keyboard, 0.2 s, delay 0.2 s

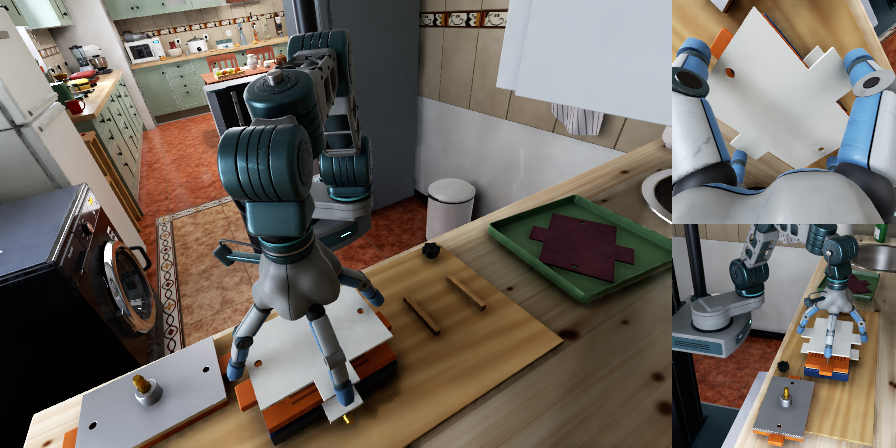R -78 380 277, 0 100 0, 88 0 47, 160, tips 0 -108 148, 97 0 154, 0 108 148, -96 0 155. Base. Camera 484, -7 58 82, 99 11 0

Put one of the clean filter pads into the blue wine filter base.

> f4
